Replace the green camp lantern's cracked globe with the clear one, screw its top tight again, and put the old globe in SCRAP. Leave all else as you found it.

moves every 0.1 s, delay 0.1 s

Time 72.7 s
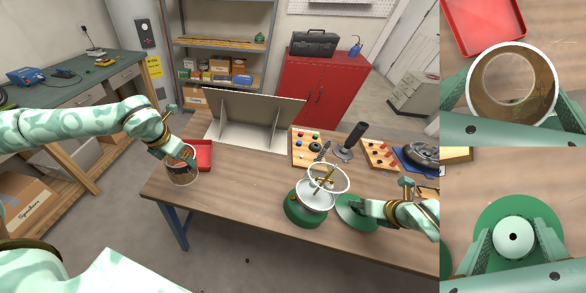C544 R618631320510581558598500483055e629558224 L468601341522593531581500442104e386550306 E521545

R496451500500498500500
R493448501500497500500
R489446501500495500500
R487445501500494500500e503476498
R486446500499493500500
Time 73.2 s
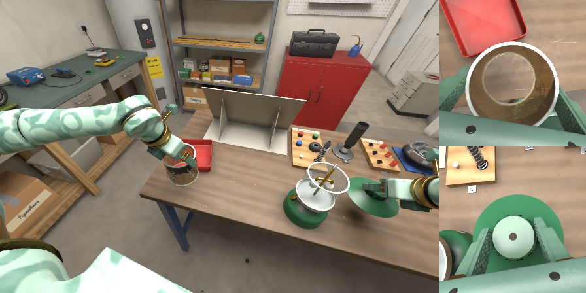C544 R613601320506581558600500491055e632546220 L468601341522593531581500442104e386550306 E521545

R485446501499493500500
R484447501500493501500
R482447501500493501500
R475451501500492500500
R466459501500492500500
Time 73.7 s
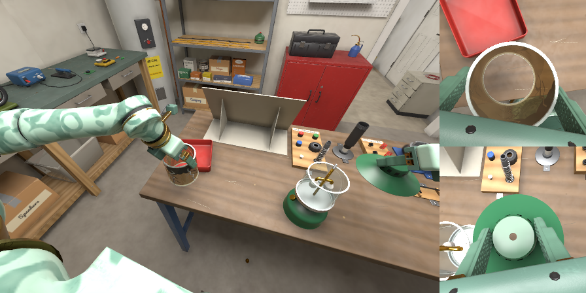C544 R602574320497581558600500505055e632536221 L468601341522593531581500442104e386550306 E521545

R455471502500492500500
R449483502500493500500
R447492502501493500500e492491526
R451499501501493501500e492495524
R464510500501495501500e493501519
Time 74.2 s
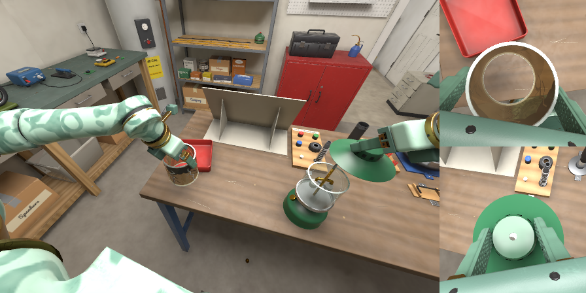C544 R578568321491581558599500517055e629532234 L468601341522593531581500442104e386550306 E521545

R478520499500497500500
R490524499
R497525499
R500521499
R500515499
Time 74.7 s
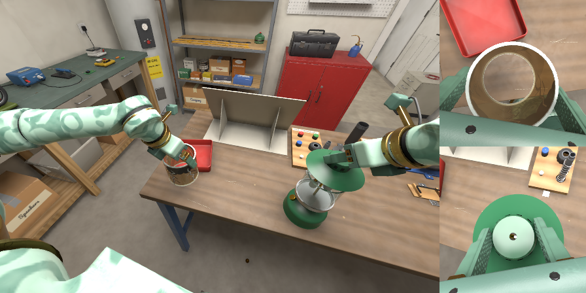C544 R572580321489581557598500519055e628537237 L468601341522593531581500442104e386550306 E521545

R500507499
hold
R500500499
hold
R500499499
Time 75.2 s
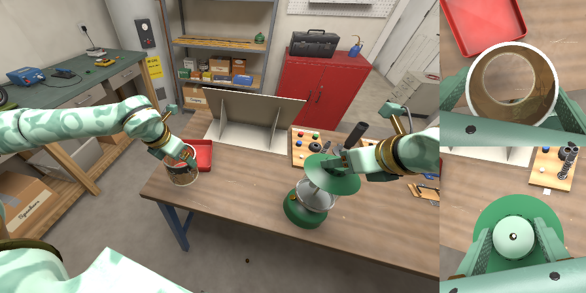C544 R572582321489581557598500519055e628538237 L468601341522593531581500442104e386550306 E521545

hold
R500500500
R500502500
R500504500
R500504500
R500505499
R500505499
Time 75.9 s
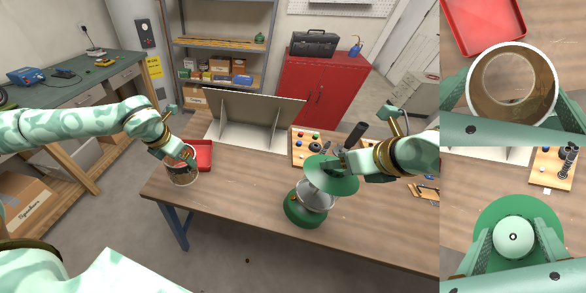C544 R572584322489581557598500519055e628539237 L468601341522593531581500442104e386550306 E521545

R500505499
R500505499
R500504499
R500504499
R500503499
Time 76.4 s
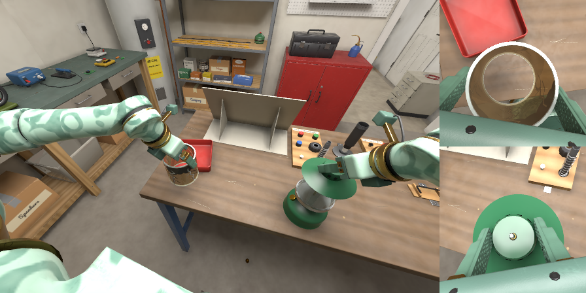C544 R572587322489581557598500519055e628541237 L468601341522593531581500442104e386550306 E521545

R500499499
hold
hold
hold
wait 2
R500500500500500500525
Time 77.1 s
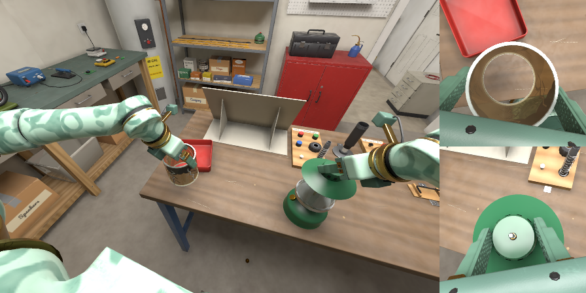C544 R572587322489581557598500519055e628541237 L468601341522593531581500442104e386550306 E521545

hold
hold
hold
R500499499
R500495498
R500490497
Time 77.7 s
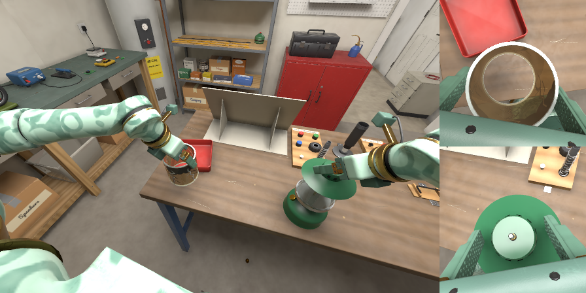C544 R572587321489581557598500519080e628540237 L468601341522593531581500442104e386550306 E521545

R500482496
R501473494
R501474493
R501482495
R504490496501498501500
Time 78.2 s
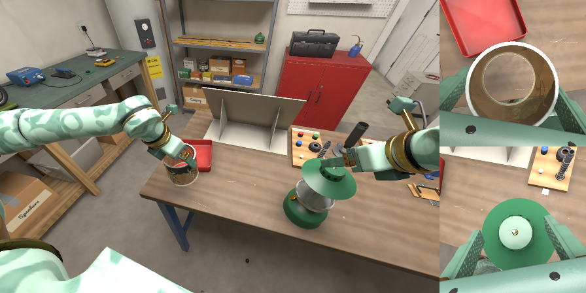C544 R573576319489581558598500519080e629535235 L468601341522593531581500442104e386550306 E521545

R509495494503495502496
R515494489506490503500
R521490483511485503496
R521482483517482503500
R515473486521482503500
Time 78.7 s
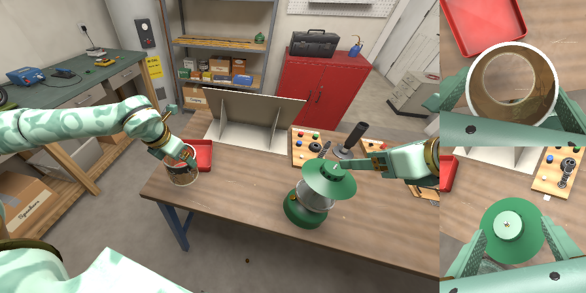C544 R581570313472570566592499540072e633539214 L468601341522593531581500442104e386550306 E521545

R509466492524485503500
R504462497525488504495
R501458501525491505500
R501456504525494506500
R502455506524498507500
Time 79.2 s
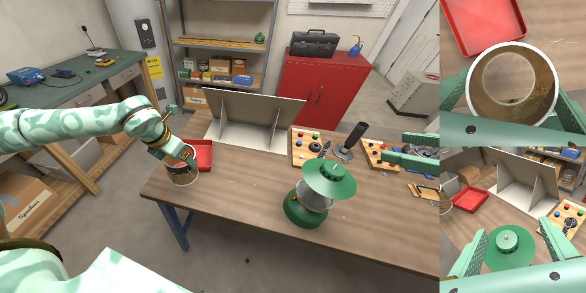C544 R583552311454537581583484554067e632539198 L468601341522593531581500442104e386550306 E521545

R504454508523501508496
R507454509522503509500
R511455510522505510500
R515457512520508512500
R520460512518511513496
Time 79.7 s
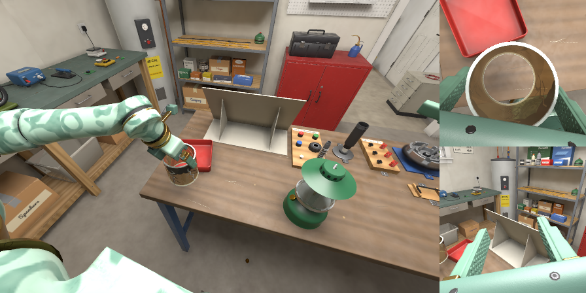C544 R588527315456493590588477541063e632542198 L468601341522593531581500442104e386550306 E521545

R524464512516513515500e501511512
R529469513514514516500e501509515
R533476515511516517500e501507518
R534483516508517519496e501505520
R534495518503517520500
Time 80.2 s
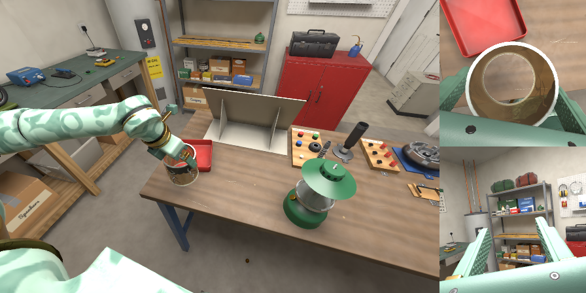C544 R603510322488462592599497512055e633545205 L468601341522593531581500442104e386550306 E521545

R533504519500517520500
R529515520495517519500
R524524521491516519497
R515531522488514518500
R506537522485512517500
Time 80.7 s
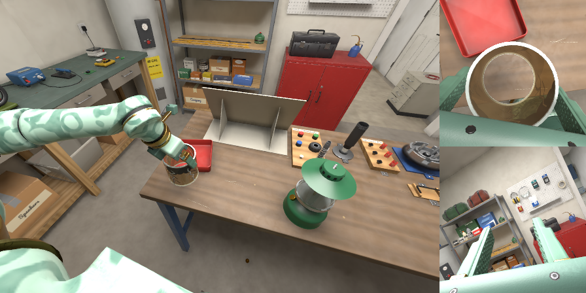C544 R620517333529472592593531480052e632548219 L468601341522593531581500442104e386550306 E521545

R497541521483509515500
R488543519481506513497
R479544517478504512500
R472543515477502510500
R465541512476499508500
